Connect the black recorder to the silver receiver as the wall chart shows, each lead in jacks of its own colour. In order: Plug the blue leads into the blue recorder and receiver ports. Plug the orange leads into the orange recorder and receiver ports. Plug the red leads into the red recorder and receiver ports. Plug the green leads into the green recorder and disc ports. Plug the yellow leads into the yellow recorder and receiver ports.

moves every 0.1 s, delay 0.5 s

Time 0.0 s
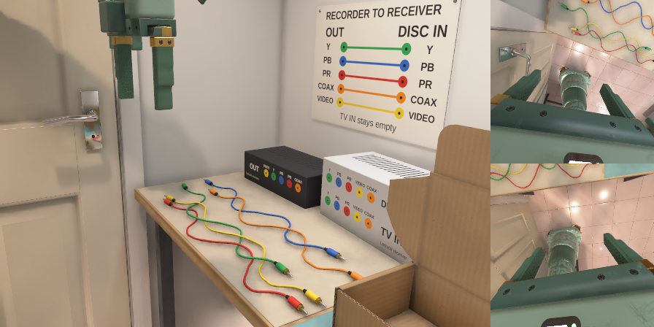C516 R468516394500600500559500419110e469451321 L440501482500600500559500419110e370462478

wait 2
B502499501
B505497501
R500500500 L500500500 B507495501
B509494502
B512492503
B514491503
B515490504
B517489504
B519488505
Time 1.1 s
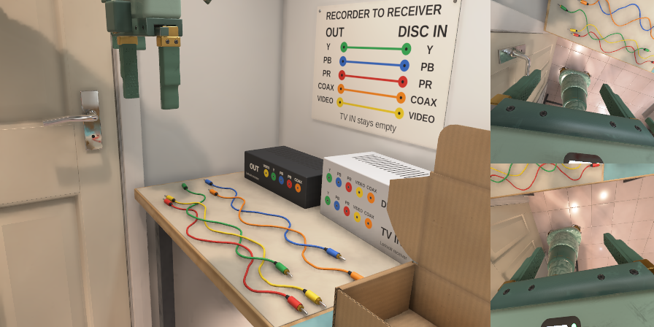C516 R471516394500600500559500419110e471451322 L442501483500600500559500419110e371462479

B521487505
B522486505
B524485505
B525484506
B525483506
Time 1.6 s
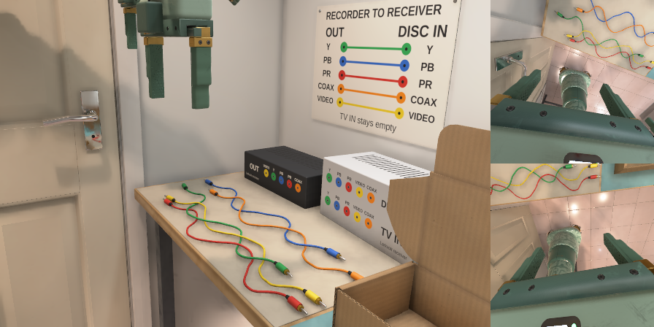C516 R480516396500600500560500420110e481451324 L451501485500600500560500420110e379462479

B526483506
B527483506
B527483507
B527482507
B527482506
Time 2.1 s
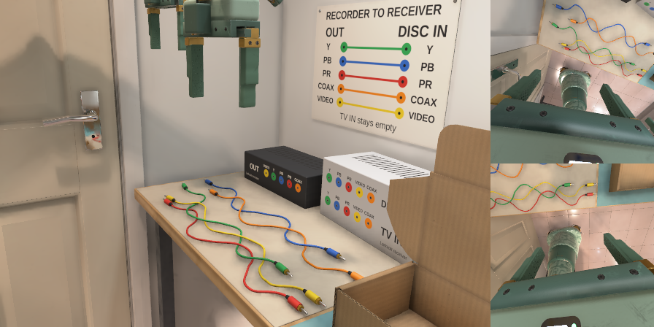C516 R495516400500600500562500421110e497451328 L463501488500600500562500421110e392462481

L500499499 B527483506
B526483506
B526483506
B525484506
B524485506
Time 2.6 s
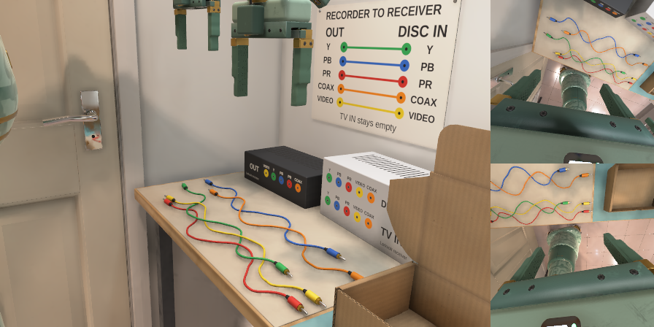C516 R512516405500600500564500423110e515451332 L478501492500600500564500423110e406462483

B522486505
B521487505
B520487505
B518488504
B516490504
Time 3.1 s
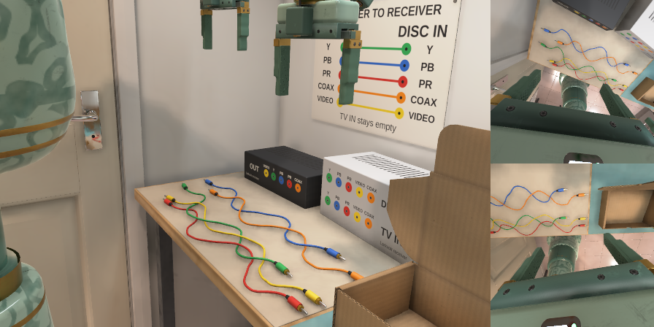C516 R528516409500600500566500424110e533451337 L492501495500600500566500424110e421462485

B514491503
B512492503
B510493502
B508495502
B505497501
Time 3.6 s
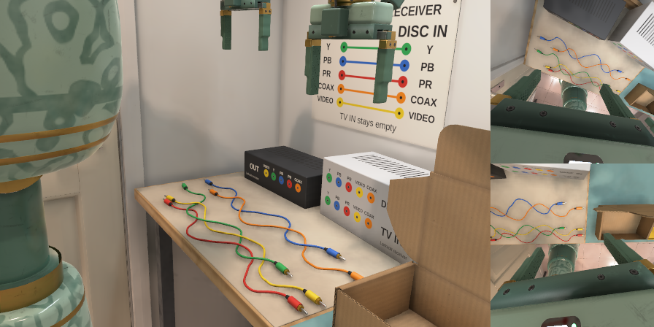C516 R540516413500600500567500426110e547451341 L503501499500600500567500426110e432462487

B503498501
hold
hold
hold
hold
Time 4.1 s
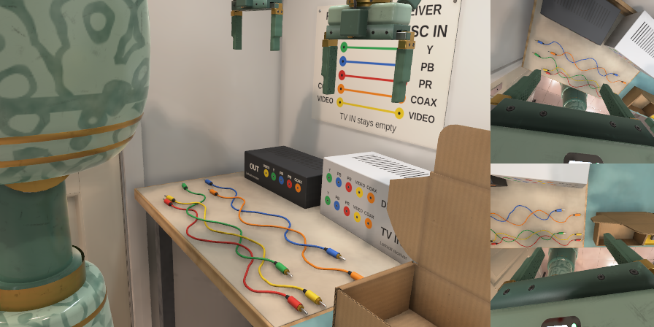C516 R546516416500600500568500426110e554451344 L508501500500600500568500426110e438462488

hold
L500504499501498499500
L500512499502495498500e497515494
L499520499503492496500e495528489
L497528501504487494500e491537485
L492533505505482493500e486543480
L484536509505477493500e483545475
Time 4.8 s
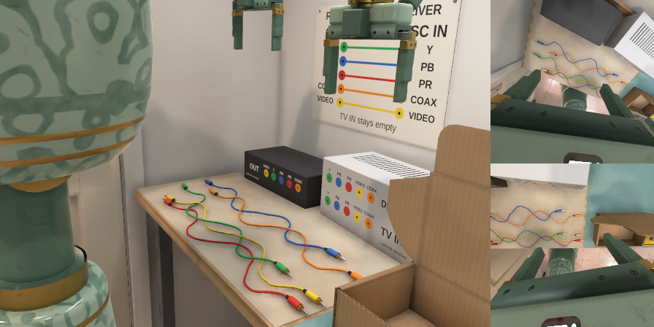C516 R546516416500600500568500426110e555451344 L509501501500600500568500426110e439462489

L474537514506474495500e479544472
L466536517507473497500e477540471
L462532517507475498500e478534473
L463526514506479500500e481526477
L471517510504485501500e487517483
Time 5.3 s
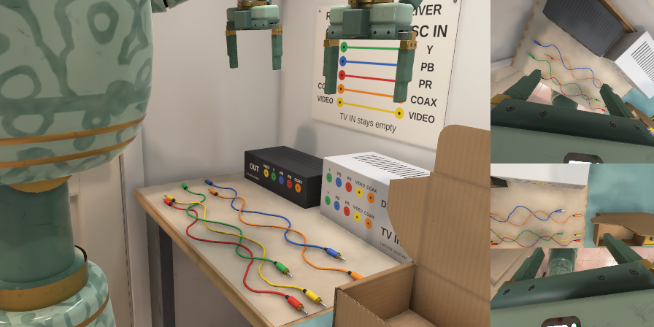C516 R546516416500600500568500426110e555451344 L507513501508599507581497441110e435478482

L485508505502492501500
L495502501
hold
L500500500
hold
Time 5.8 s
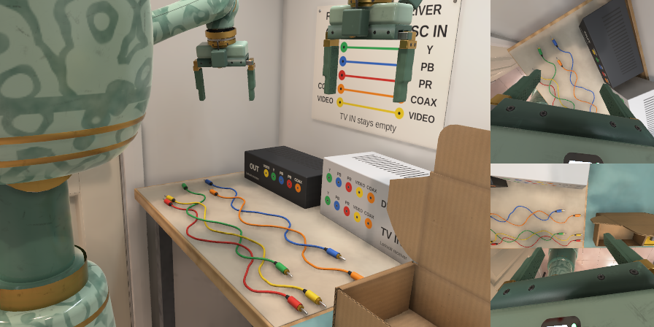C516 R546516416500600500568500426110e555451344 L490531510507597521599496484110e423497468

Re501495500
Re502487503
Re503481504
Re503478504
Re502477506
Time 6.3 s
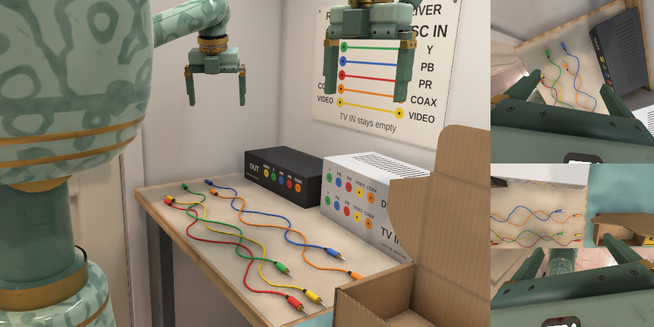C516 R546516416500600500568500426110e555451344 L486533511505597523600497491110e421499466

Re501480505
hold
hold
hold
R499502502501505499497
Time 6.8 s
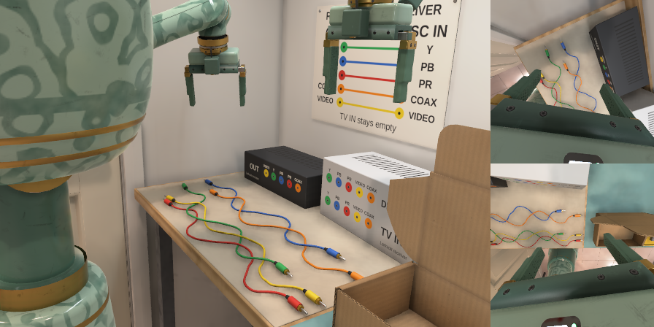C516 R546516416500600500568500426110e556444346 L486533511505597523600497490110e421499466

R497505505502512498489
R496509508502519497500
R496512509502525496492
R496513510502528495500
R495513510502529494493
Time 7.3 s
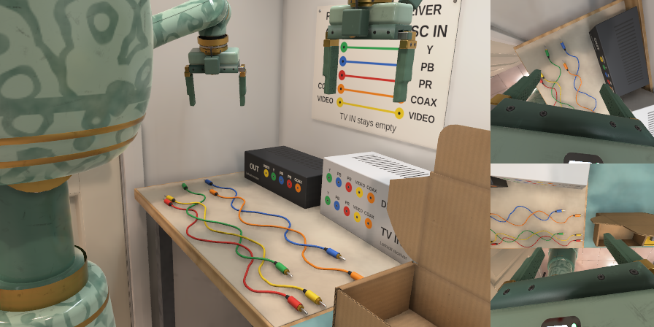C516 R546516416500600500568500426110e557439347 L486533511505597523599497490110e421499466

R495513510502529494500
R495513510501529493492
R495514509500529494500
R495513509500528494492
R494513508499528494500
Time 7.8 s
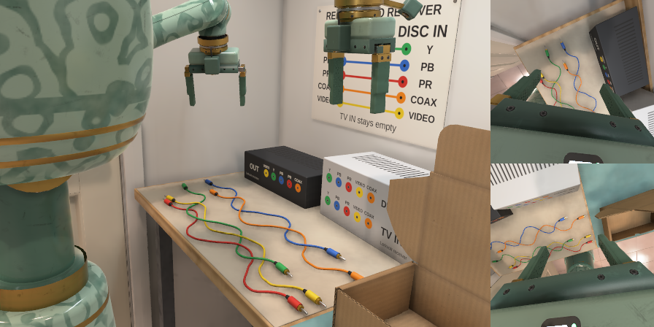C516 R545522420507600502536500407091e556444351 L486533511505597523599497490110e421499466

R494513508499529494493
R494513508498529494500
R494513508497528494492
R494513508496528495500
R494512507497526496497
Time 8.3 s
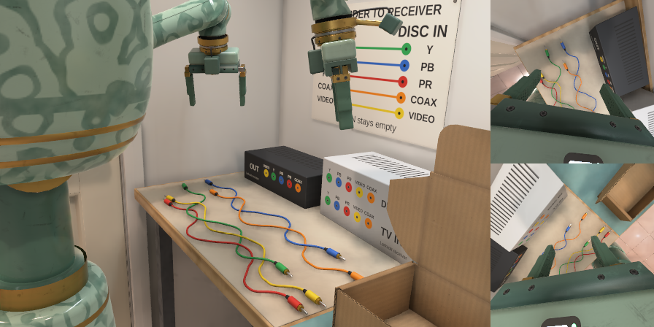C516 R542529425518598496482500402068e552451362 L486533511505597523599497490110e421499466

R494509505498520497500
R496505504498514498500
R498503502499507499500
Re498505500
hold
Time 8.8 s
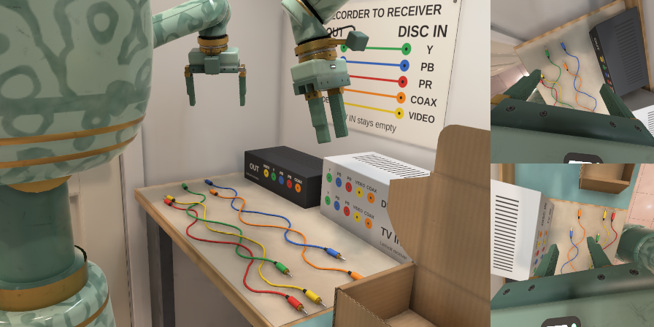C516 R539537430522595480433499426053e545457376 L486533511505597523599497490110e421499466

R500499499500500500500
hold
hold
R500504500e501499502 L500503499e500504499
R500511500e501501504 L500510499e500511499
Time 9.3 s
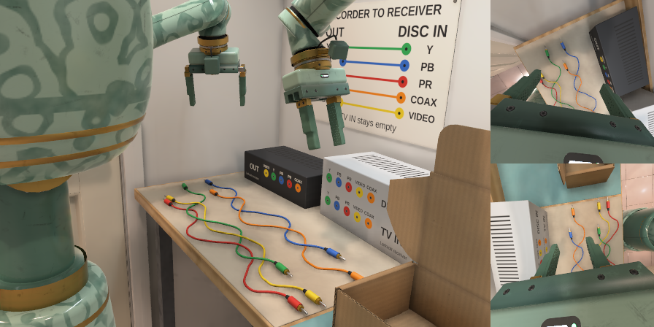C516 R538540432519594472418500443050e540461381 L486533511505597523599497490110e421499466

R500517500e502507505 L500518500e500518500
R500523500e501512505 L500524500e499522500
R499526500e500515505 L500526500e498523500
R499523499e501516504 L499523500e499522500
R500519499e502515503 L499520500e500522500
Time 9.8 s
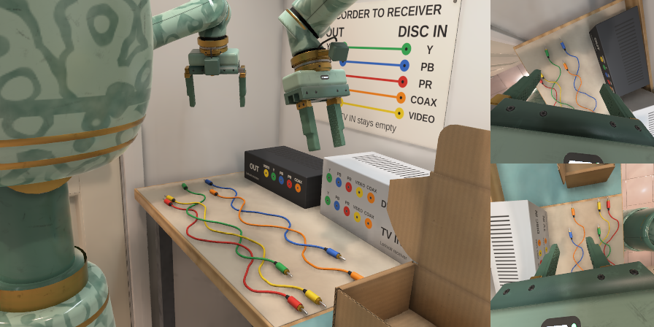C516 R538541432519594472418500443050e540461381 L486534511505597523599497490110e421500466

R500518500e503515503 L500519499e500522500
R500521500e502516503 L500520499e500522500
R500520500e502515503 L499520500e500522500
R500518500e503515503 L499519500e501522500
R499519499e503515504 L500519500e501522500
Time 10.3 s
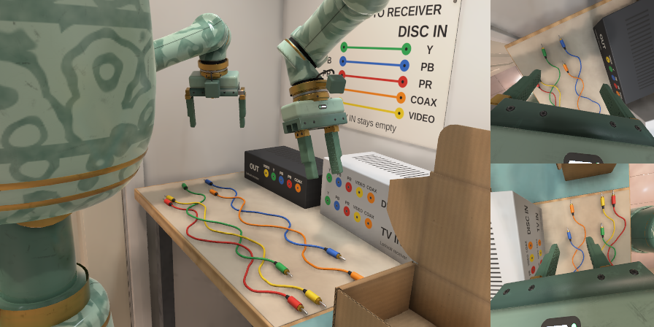C516 R537554432520594472418500443050e540468384 L486547511505597523599497490110e421511466

R500519500e503514504 L500519500e501522500
R500515500e504511504 L500515500e502522500
R500508500e504504503 L500508499e502517500
L500501499
R499498500
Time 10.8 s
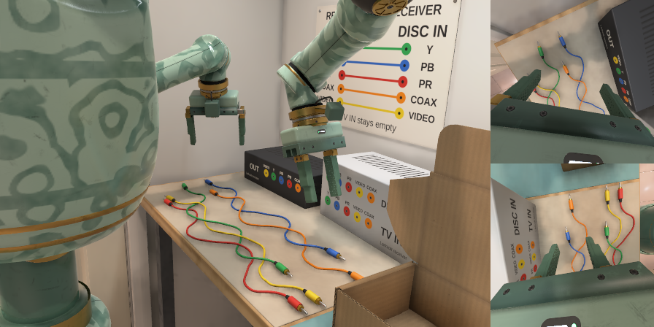C516 R538565432519594472418500443050e542476386 L486558511505597523599497490110e421523466

hold
hold
hold
R501503500500500500497 L499503505501495500489
R502506501500500500489 L497507510502490500464
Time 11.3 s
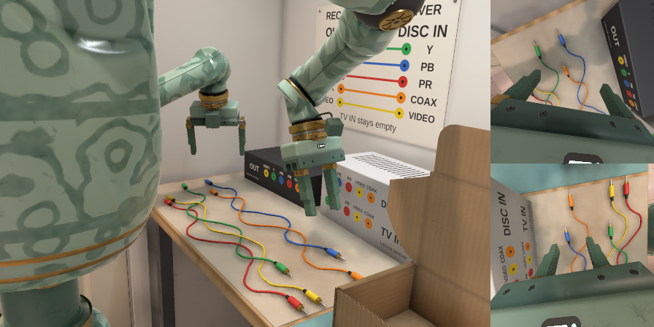C516 R538570432520594472418500443050e544480387 L486563511505597523599497490110e422532466

R504510502 L495513516503483501500
R505513503500500500492 L494517522504477502474
R506516504 L493518525504475502500
R507518503500499500496 L492519524504474502485
R506516502 L492521522504476502500
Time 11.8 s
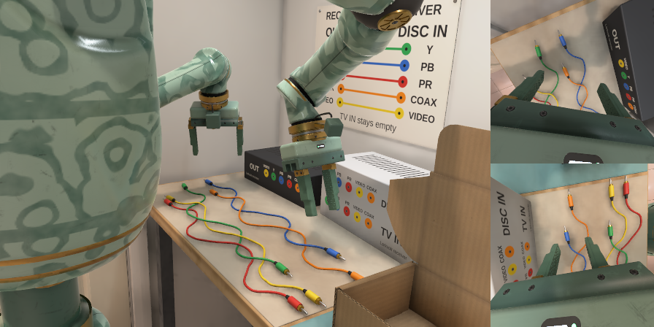C516 R538571432519594472418500443039e543480387 L486564513504597524600497495085e422532466

R504513501 L492523518504480502500
R502509500 L494520512503486501500
R501506499 L496514507501492500500
L497507503
L499502501
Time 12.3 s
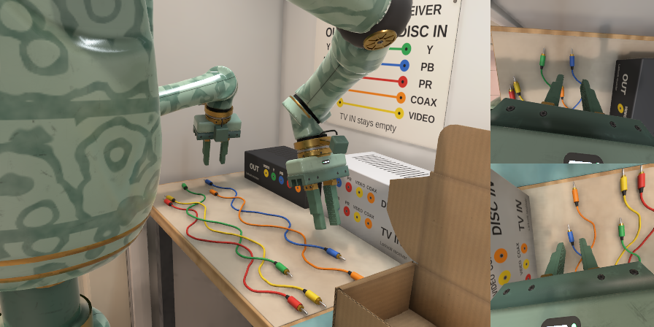C516 R541579434519594471419499442027e540486389 L483574525488595529593500538032e427528469

hold
hold
hold
hold
R501506497 L498505502501500500496
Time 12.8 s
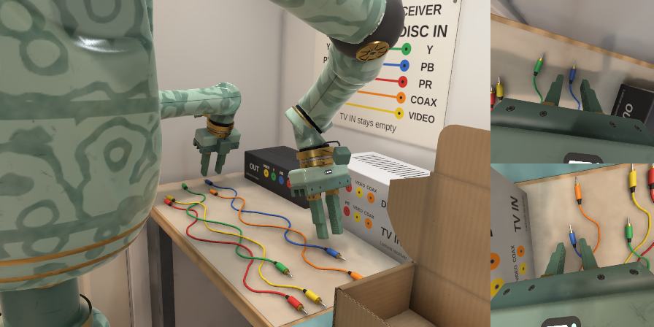C516 R542582434519594472419499442027e539490390 L480582530482594528584500554032e431524472

R502513495 L496512505501500500493
R503517493 L495516506
R503518495501499499497 L496517506
R502514496501499499497 L498513503
R501508498500500500500 L500507500500500500475
R500504499 L500503499
R500504499500500500473
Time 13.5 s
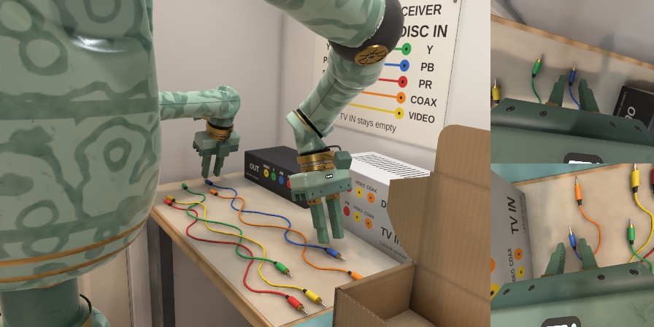C516 R543585433519594472419499442027e538491389 L480585531482594529584500554025e431524473

hold
hold
hold
R500503499 L500502499
R500498499 L500497499499501500500
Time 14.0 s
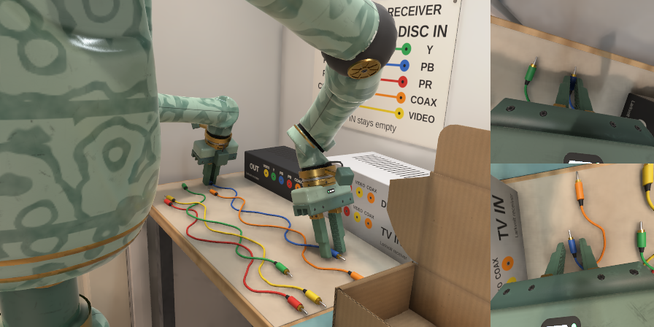C516 R544591431520594473419500441027e537495389 L479590533482594530584499554010e433522474

R500492500500499500500 L502490498499503500500
R499484505500494500500 L508485493500509500500e493504499
R498479511500487500500 L515484487500517500500
R498479517500481500500 L520488483500524500500
R498480522500476500500 L525491481500528500500
R498482524499474500500 L526494479500529500500
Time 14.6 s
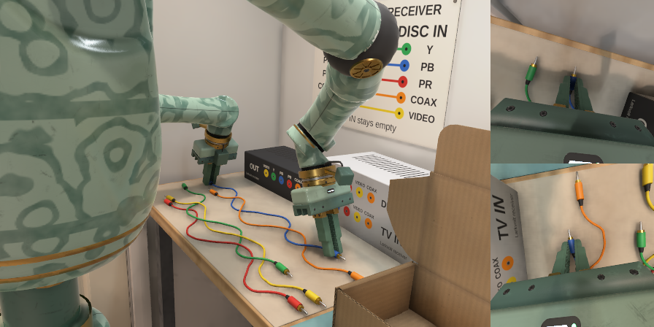C516 R544590431520594473419500441010e537495389 L479589532482594529585500553010e432523474

R498482524500474500500 L526493478500529500500
R497482524500474500500 L526493477500530500500
R497482524500474500500 L527493477499530500500
R496483524500474500500 L527494478499529500500e500497504
R497483524501474500500 L526493478500529500500
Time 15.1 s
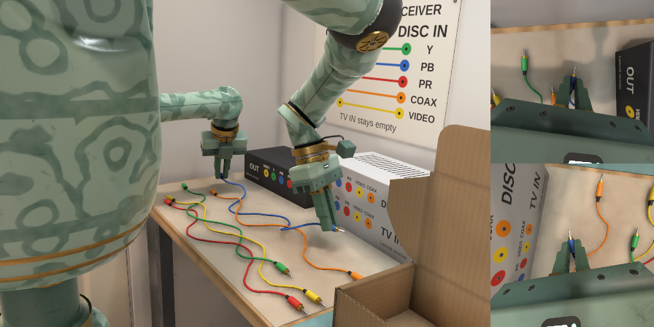C516 R543580440528594480442500418010e538487391 L489583524494594534599500516010e428526471

R497483524501474500500 L525493477500530500500
R497485523500474500500 L525494478499530500500
R500493519500475500500 L523499484499529499500
R504501514500476500500 L519505491499527499500
R505505508500482500500 L512507498500522500500
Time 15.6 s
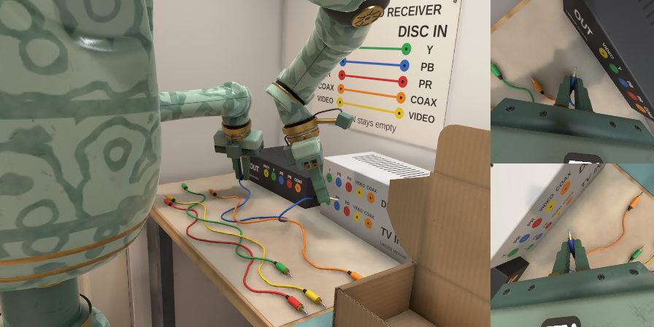C516 R541570453534594496488500401010e536479396 L504579512513594532592501461010e428527471

R504506504500488500500 L507506500500515500500
R502504501 L502503501500507500500
L500501500
R500499500501500500500
hold
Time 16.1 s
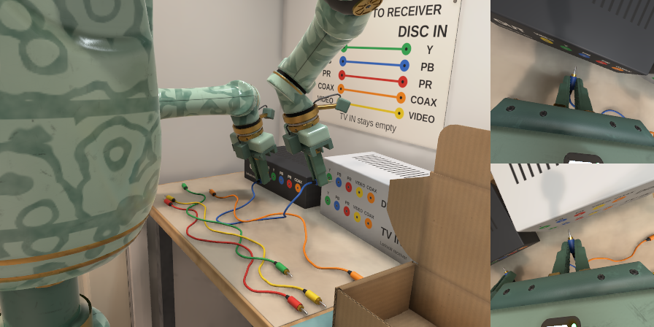C516 R542567463533594512534500406010e536476397 L516579503527594521559500420010e430524473

hold
R503500501500500499500 L503499502
R506501503500499499500 L506499503500499500500
R507502505501499499500 L508498504
R508501505 L509498505
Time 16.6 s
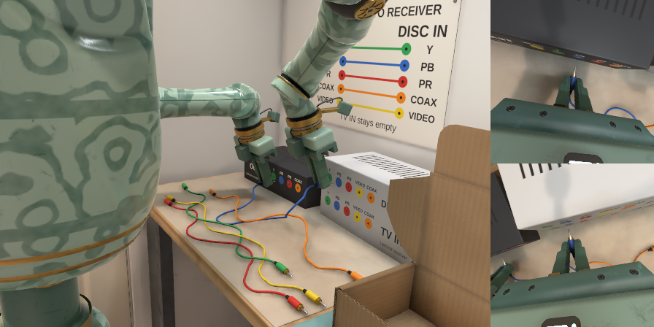C516 R543568464532594515541500409010e537477396 L517581504529594518551500414010e431523474

R509500504500500499500 L509499505
R510499504 L509499505
R512500505 L510500507
R513500505 L511500507
R514500506 L511500507501499499500
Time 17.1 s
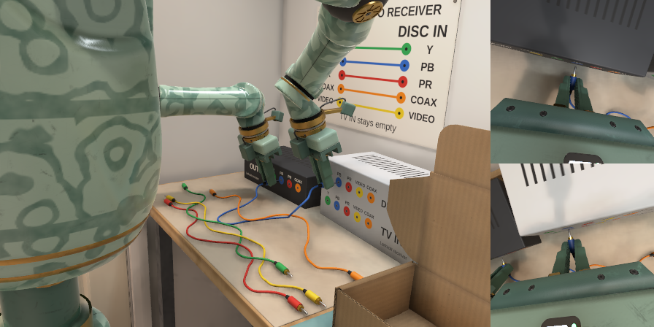C516 R545569466533593516542500409010e536478396 L520580505529594518552501415010e434521474

R513500506 L511500507
L510500507
R512500504
hold
hold
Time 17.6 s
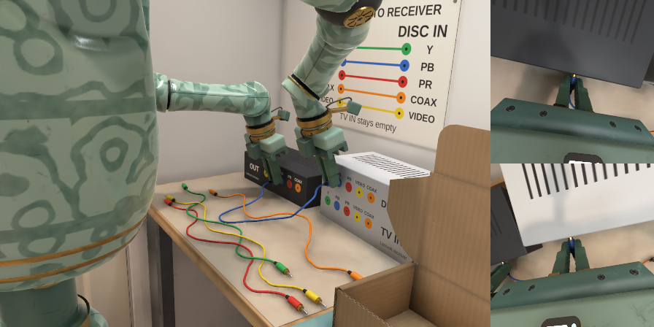C516 R548568467532594515542500409010e535480397 L523580507528594518552500415010e441517473

R506500500500500499500 L503500503501500499500
R501500499500500500500 L500500501
R500500499 L499500500500500500500
R500500498500500500511 L500500500500500500512
hold
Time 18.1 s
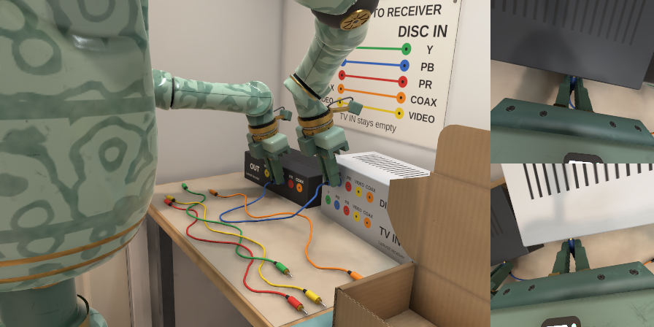C516 R549568468531594515542500409010e534481398 L524580508528595517552500415010e443515473

hold
R500499500
R499498500 L499498499
R498494499 L497494498
R497490497500501499500 L495489498500499500500
